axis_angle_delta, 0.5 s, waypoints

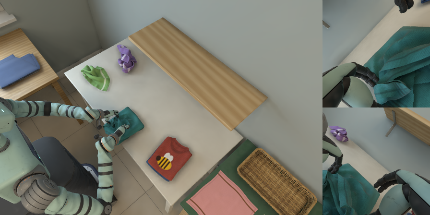R 484 -87 92, 24 24 -94, 95 14 28, 60, tips 13 3 104, 18 76 105, 3 76 105. L 499 53 26, 8 -4 -100, -100 -1 -8, 50, tips 13 -8 105, 17 -70 105, 3 -70 105. Base. Camera 300 -642 1276, 34 39 -86, 76 -65 0

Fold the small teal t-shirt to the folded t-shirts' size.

right position: -0.1 0.0 0.0; thumb: 0.0 0.0 0.0; index: 0.0 0.0 0.0; middle: 0.0 0.0 0.0
left position: -0.7 0.1 0.2; rotation: 0.48 0.42 -0.77 0.7; gripper: 3.4; thumb: 0.0 -0.7 0.0; index: 0.0 0.9 0.0; middle: 0.0 0.9 0.0
base: 0.0 0.0 0.0
